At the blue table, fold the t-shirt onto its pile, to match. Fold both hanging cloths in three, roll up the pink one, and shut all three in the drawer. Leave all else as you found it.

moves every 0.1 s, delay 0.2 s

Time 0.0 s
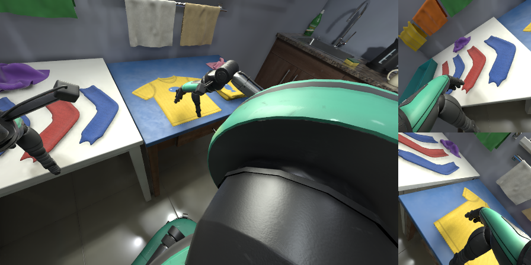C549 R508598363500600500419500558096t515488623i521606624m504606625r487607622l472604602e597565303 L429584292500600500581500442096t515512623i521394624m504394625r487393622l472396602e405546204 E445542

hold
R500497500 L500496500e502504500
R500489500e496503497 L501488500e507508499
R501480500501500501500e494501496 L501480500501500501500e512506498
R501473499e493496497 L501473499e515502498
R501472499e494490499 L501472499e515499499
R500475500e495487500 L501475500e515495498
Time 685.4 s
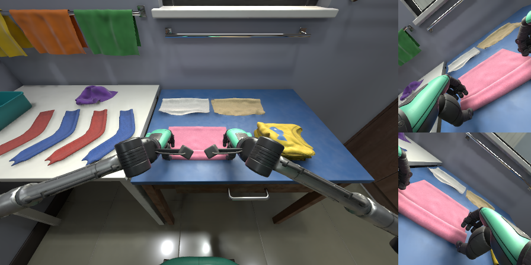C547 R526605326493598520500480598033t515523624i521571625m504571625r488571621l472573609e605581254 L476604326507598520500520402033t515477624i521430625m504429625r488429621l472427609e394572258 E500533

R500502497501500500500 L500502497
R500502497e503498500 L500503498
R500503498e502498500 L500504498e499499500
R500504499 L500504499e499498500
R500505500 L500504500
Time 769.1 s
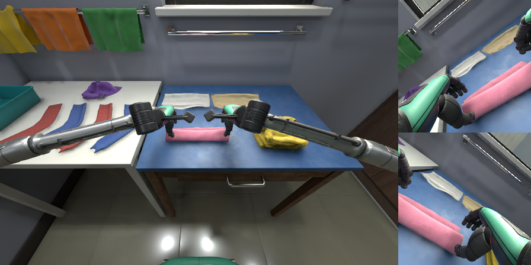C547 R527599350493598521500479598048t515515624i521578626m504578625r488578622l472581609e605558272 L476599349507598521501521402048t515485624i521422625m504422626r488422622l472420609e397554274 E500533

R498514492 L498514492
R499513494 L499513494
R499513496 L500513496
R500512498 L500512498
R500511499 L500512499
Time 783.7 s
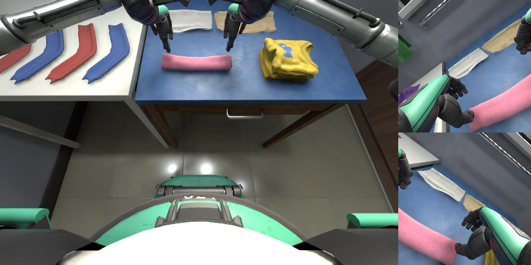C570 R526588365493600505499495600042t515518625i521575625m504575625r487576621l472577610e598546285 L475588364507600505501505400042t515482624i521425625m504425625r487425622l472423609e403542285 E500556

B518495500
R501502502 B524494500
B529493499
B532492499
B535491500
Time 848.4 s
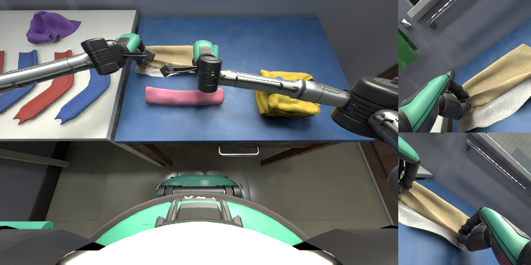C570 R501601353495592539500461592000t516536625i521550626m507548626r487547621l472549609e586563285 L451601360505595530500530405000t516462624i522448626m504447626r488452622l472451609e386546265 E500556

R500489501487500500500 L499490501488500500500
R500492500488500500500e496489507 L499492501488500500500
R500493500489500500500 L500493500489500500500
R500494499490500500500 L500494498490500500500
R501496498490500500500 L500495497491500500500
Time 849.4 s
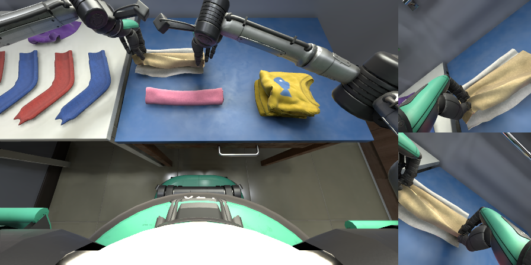C569 R501595352495600504500496600000t516536625i521550626m507548625r487547621l472549609e582556291 L451595358506600497500497400000t516462624i522448626m504447626r488453622l472451609e390539273 E500556

hold
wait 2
R501503500498500500500 L499503500498500500500
R501506501497500500500 L500506501495500500500
R500508501497500500500 L500508502495500500500
R500508502 L499507503496500500500
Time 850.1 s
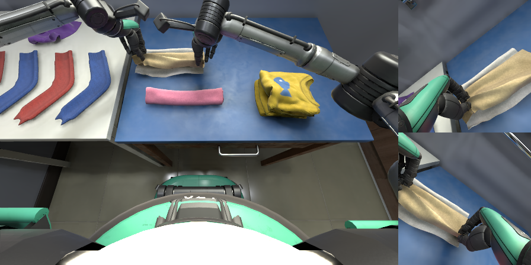C569 R501595352495600502500498600000t516536625i521550626m507548625r487547621l472549609e582556291 L451596358505600494500494400000t516462624i522448626m504447626r488453622l472451609e390539274 E500556

R500507502500500500500 L499507503
R500506503502500500500 L500506504
R500506503504500500500 L500506505
R501506503505500500500 L500506505
R501506502505500500500 L500506505501500501500
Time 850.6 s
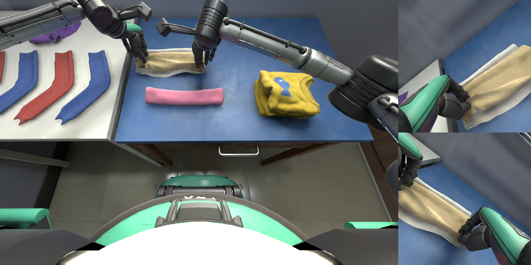C569 R501599353495600502500498600000t516536625i521550626m507548625r487547621l472549609e581557291 L451599360506599489500489401000t516462624i522448626m504447626r488453622l472451609e392540276 E500556

R501506502505500500500 L500505504502500501500
R500505502506500500500 L499505503503500500500
R500505501506500500500 L499505502504500500500
R500503500504500500500 L499504501503500500500
hold
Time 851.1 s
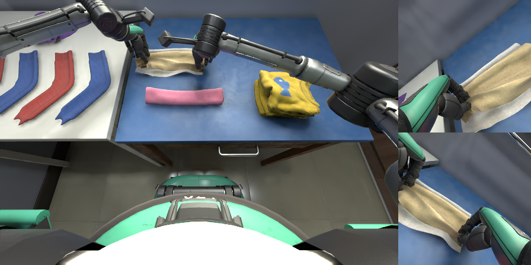C569 R501602355495599511500489599000t516536625i521550626m507548626r487547621l472549609e582559289 L451602362505600492500492400000t516462624i522448626m504447626r488453622l472451609e393541277 E500556

hold
Lm501514493
hold
R501500499502500500500 L499501499501500500500
R501499496506500500500 L499501498
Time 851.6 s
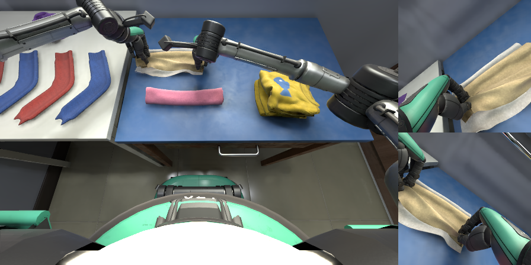C569 R501602355495599514500486599000t516536625i521550626m507548626r487547621l472549609e582560289 L452603362505600494500494400000t517462624i522448626m508447626r488453622l472451609e393542276 E500556

R501499492510500500500e508502496 L499501497502500500500m496513493
R500498490513500500500 L500501495503500500500
R500498490513500500500 L499502495503500500500
R500498491512500500500 L499502495502500500500
R500499493509500500500 L499501496502499500500
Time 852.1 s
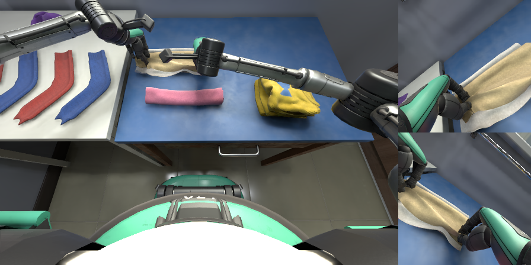C570 R501602353494596528500472596000t516536625i521550626m507548626r487547621l472549609e585561287 L452603361505600498499498400000t517462624i522448626m508447626r488453622l472451609e392542275 E500556

hold
L499501499500500500500
hold
hold
R501501499502500500500t504538480r500501500 L499502498501500500500t503465482
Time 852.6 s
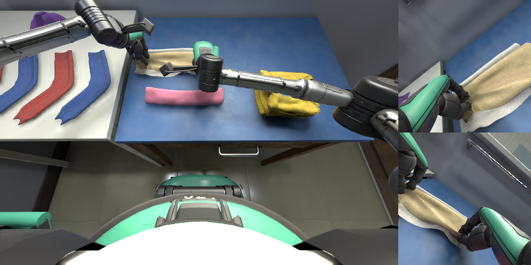C570 R501601351494593538500462593000t516536625i521550626m507548626r487547621l472549609e586563285 L451603360505600500500500400000t517462624i522448626m508447626r488453622l472451609e391542273 E500556

R500501498503500500500t502527487i498488494m498496496r499506501l499505501 L499502497t501476489i498514493m496507495r499495500l499494501
R500501497504500500500t500504497i500506499m498511500r500513501l498516502 L499503496502500500500t499498498i499494500m497494498r499487501l498486501
R500500497504500500500t499487500i500517500m498524502r499521501l500522500 L499502496t498514501i499483499m498487499r499479500l499479500
R501500497t499483500i501519499m499520500r500515500l501516499 L499502495501500501500t498518501i499482499m499484499r500485500l501485500e497497497
R500500497502500500500t499484501i500516500r501508499 L501500495501500500500t498519501i499486499m499487500r501492499l501492499
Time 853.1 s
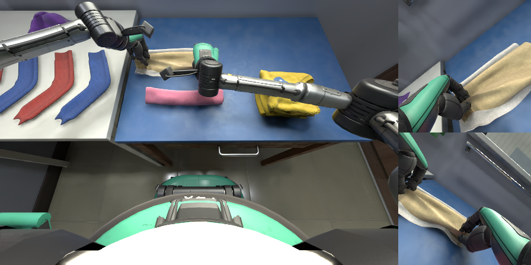C570 R501601350494591542500458591001t516538623i521555625m505555625r487556622l471560610e587564285 L451603359505600502500502400003t517461623i522444626m505443625r487444622l471441610e390543273 E500556

R500500497t500494500i500506500r501505499l501504500 L501499496502500500500t500507500i500495500m499494500r501495500l501495499
R499499497t500499500 L501500496t500501500
R499498497i500499500r500503500 L500500495501500500500t500498500i500501500r500497500l501497500
R500498496 L500500495
R500499495 L500499495501500500500
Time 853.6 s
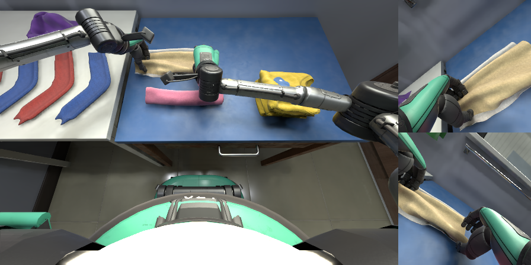C569 R501601349494590544500456590034t515522624i521572625m504571625r488571622l473573609e587564284 L451604357505600504500504400035t515479624i521428625m504428625r488429622l472427609e389542271 E500556

R500498495 L501499496t500497500i500501500r500504500l500505500
R500496496497500500500 L500498497t501493499i500504500m500502500r500505500
R500494497494500500500 L500497497t501488498i500506499m500503499
R500492498491500500500e499491506 L500494497t501491498r500503500l500503500
R500490498489500500500 L500492497t499506501i500497500m500499500r500496500l500496500
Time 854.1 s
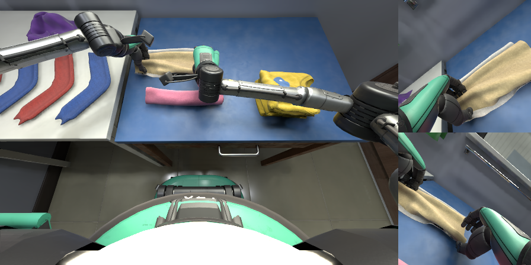C570 R501600347494591542500458591034t515522624i521571625m504571625r488571622l473574609e588564284 L451603355505600505500505400028t515473624i521431625m504430625r487432622l472431609e388542270 E500556

R500488500488500500500 L499489499t499510502m500498501r500495500l500495500
R499488502489500500500 L500487499
R500487505489500500500 L500484499
R501486507489500499500 L500481499
R500483509489500500500 L500477500
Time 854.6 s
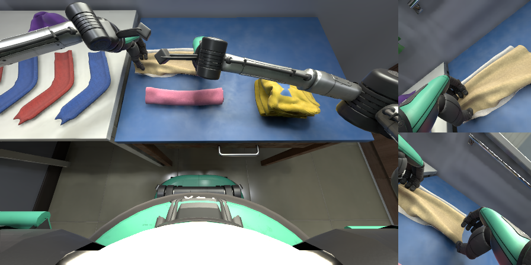C570 R501596346494596526500474597034t515522624i521571625m504572625r488571622l473574609e587560286 L451599354505600505500505400032t515476624i521430625m504429625r487429622l472427609e387541269 E500556

R500483509490500500500 L500476500
R500489506494500500500 L500485500
hold
R500499500
R500499500500500500500
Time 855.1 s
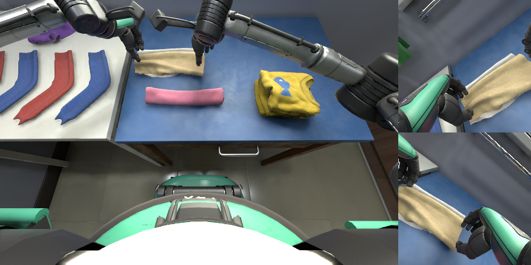C570 R501589349495599509500491600034t515522624i521571625m504572625r488571622l473574609e584556290 L451589354505600505500505400033t515477624i521430625m504429625r487429622l472427609e386538268 E500556

L500499499
hold
L501504503
L503514509499500500500
L504521511498500500500e509504511
L504521510498500500500
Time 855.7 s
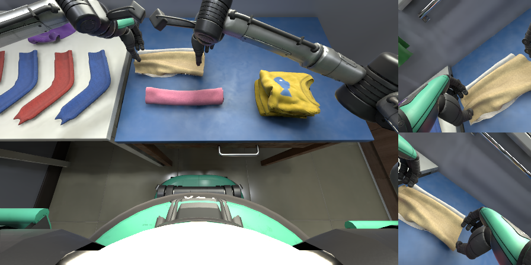C569 R501589349495599509500491600034t515522624i521571625m504572625r488571622l473574609e584556290 L452590355505600505500505400033t515477624i521430625m504429625r487429622l472427609e386538269 E500556

L502518506
L501516502
L500514500
L500513499500500500500
L500511499
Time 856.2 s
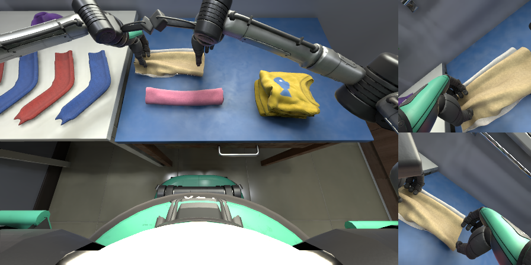C569 R501589349495599509500491600034t515522624i521571625m504572625r488571622l473574609e584556290 L453600359505600503500503400033t515477624i521429625m504429625r487429622l472427609e390541273 E500556

L500510500
L500506500
hold
hold
L500502500
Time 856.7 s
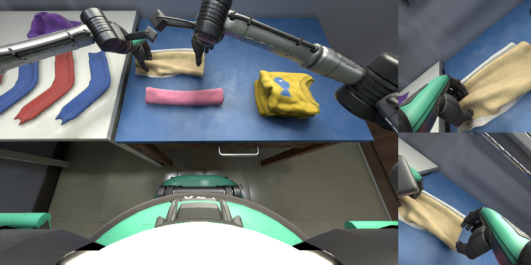C569 R501589349495599509500491600034t515522624i521571625m504572625r488571622l473574609e584556290 L453605359505600503500503400033t515477624i521430625m504430625r487429622l472427609e390543273 E500556

Lm500499501
Lt500503500i500496501m500496501r500496500l500497500
L500502499t501510500i500489501m500489501r500490500l500492500
Lt501514500i500485500m500484500r500485499l501491500
Lt501514500i501486500m500484500r500487499
L499502499t500510499i501490499m500488500r500494500l500496500
L499501499t500501500r500502500
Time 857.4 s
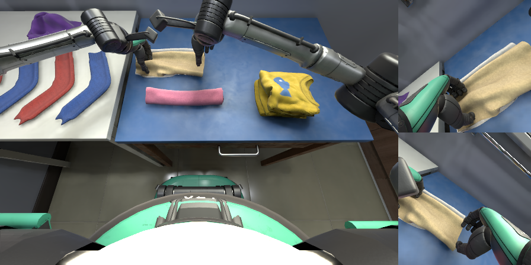C569 R501589349495599509500491600034t515522624i521571625m504572625r488571622l473574609e584556290 L453605359505600503500503400054t516488624i521418626m504419625r487417621l473418609e390543273 E500556

Lt500495500r500503501l499500500
Lt500482499i499508500m500504500r500505500
Lt501470496i499516500m500509500r500504500
Lt502465492i499521499m500512499r500504500l500502500
L500501499t501480494m500512499r500507500l500506500
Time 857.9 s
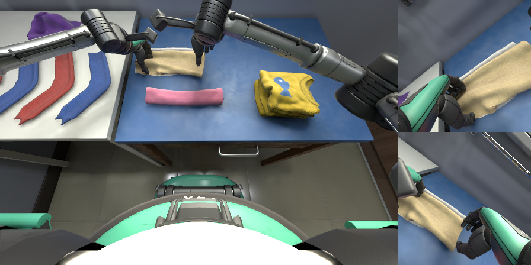C569 R501589349495599509500491600034t515522624i521571625m504572625r488571622l473574609e584556290 L453605358505600503500503400052t516482624i521416625m504414625r488417621l472417609e390543273 E500556

Lt500496499m500510500r500510500l500510500
Lt499506503i500502500m500507500r500511500l500510500
L500500499t499508504i500499500r500509500l501508500
Lt499507503m500502500r500506500l501505500
Lt499506502i500498501m500501501r500504500l500503500
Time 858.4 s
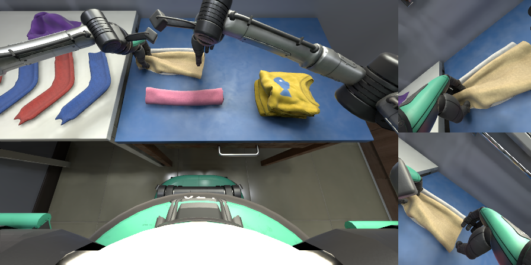C569 R501589349495599509500491600034t515522624i521571625m504572625r488571622l473574609e584556290 L453605358505600503500503400015t516462620i520433624m504429624r488429622l472428609e390543273 E500556

Lt500505502l500502500
Lt500504501r500502500
Lr500502500l500502500
Lm500501500r500502500
hold
L500499500t500501500
L500495500
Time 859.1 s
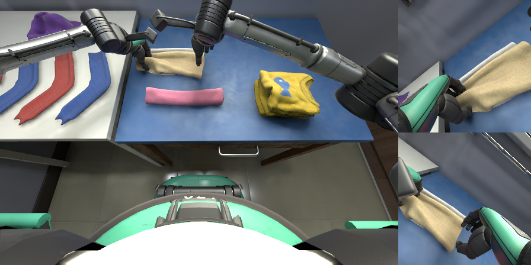C569 R501589349495599509500491600034t515522624i521571625m504572625r488571622l473574609e584556290 L453605358505600503500503400024t515470623i520431625m504430625r488434622l472433609e390543273 E500556

L500491500
L500488500
L500486499
L500485498t500506501i501498500m500498500r500493500l500493500
L499483498t500512501i501492500m500492500r500489500l500488500
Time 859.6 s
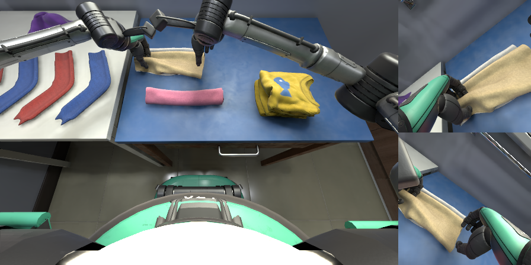C569 R501589349495599509500491600034t515522624i521571625m504572625r488571622l473574609e584556290 L453601358505600503500503400025t515471624i520431625m504431625r488435622l472433609e390542272 E500556

L499481497501500500500t500516500i500487500m500487500r500483500l500485500
L498478495502500500500t500512500l501490500e495490496
L498477494502500500500l500493499
L499481495
L500489497
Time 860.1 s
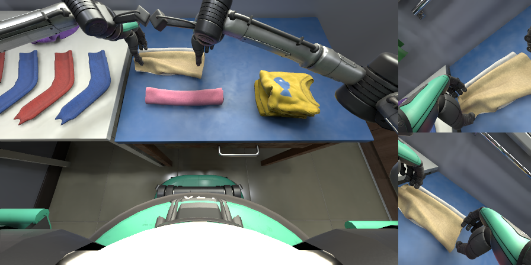C570 R501589349495599509500491600034t515522624i521571625m504572625r488571622l473574609e584556290 L452592356505600505500505400054t515487624i521419625m504419625r488418622l473417610e388539271 E500556

L500497499
hold
hold
hold
B494500500
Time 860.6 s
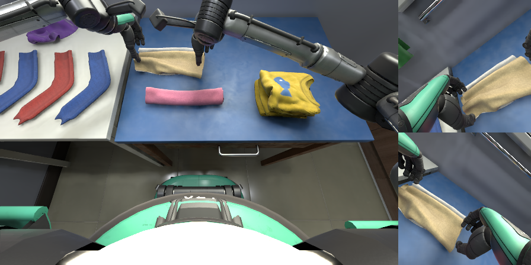C570 R501589349495599509500491600034t515522624i521571625m504572625r488571622l473574609e584556290 L452588355505600505500505400056t515489624i521418625m504418625r487417622l472415609e387537269 E500556

B482501500
B469502500
B457503500
B447503501
B439503501
B434503501
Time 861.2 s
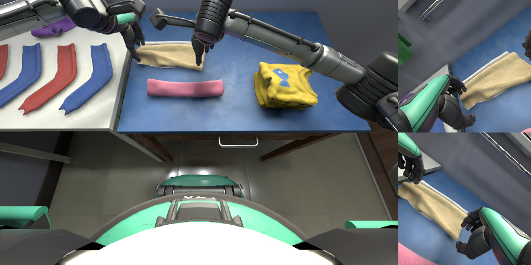C570 R501589349495600508500492600034t515522624i521571625m504572625r488571622l473574609e583555287 L452588355505600505500505400056t515489624i521418625m504418625r487417622l472415609e387537266 E500556

B432504500
B432504500
B435504500
B440503501
B449503500
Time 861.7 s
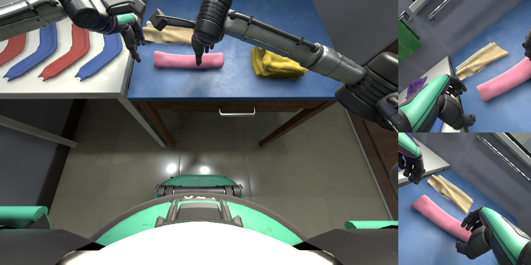C569 R501589349495599509500491600034t515522624i521571625m504572625r488571622l473574609e584556290 L452588355505600505500505400056t515489624i521418625m504418625r487417622l472415609e387537270 E500556

B460502500
B473502500
B486501501
hold
B499500500
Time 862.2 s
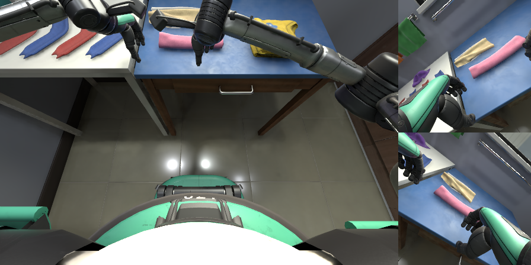C569 R501589349495599509500491600034t515522624i521571625m504572625r488571622l473574609e584556290 L452587356505600506500506400056t515489624i521418625m504418625r487417622l472415609e387537270 E500556

B498500500
B497500500
B496500500
B495500500
B494500500
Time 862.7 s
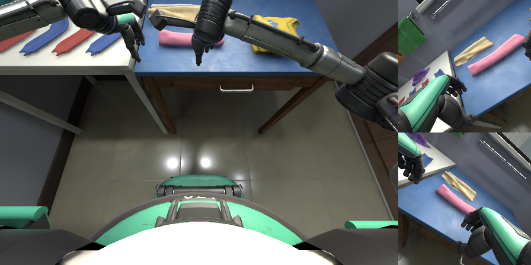C570 R501589349495599509500491600034t515522624i521571625m504572625r488571622l473574609e584556290 L452588355505600505500505400056t515489624i521418625m504418625r487417622l472415609e387537269 E500556

B494501500
R500499499 B493501500
B492500500
B491500500
B490501500
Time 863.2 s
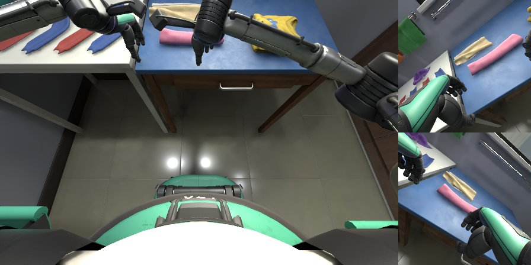C570 R501589349495599509500491600034t515522624i521571625m504572625r488571622l473574609e584556290 L452588355505600505500505400056t515489624i521418625m504418625r487417622l472415609e387537270 E500556

B490501500
B490500500
B489500500
B488501500
B488501500
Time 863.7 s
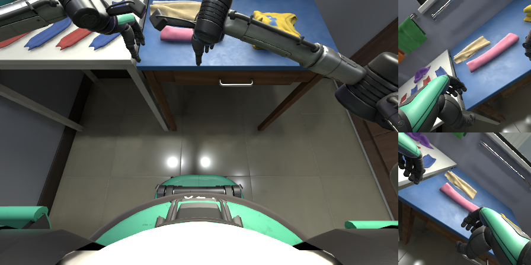C569 R501589349495599509500491600034t515522624i521571625m504572625r488571622l473574609e584556290 L452588355505600505500505400056t515489624i521418625m504418625r487417622l472415609e387537270 E500556

B489501500
B489501500
B489501500
B488500500
B489500500
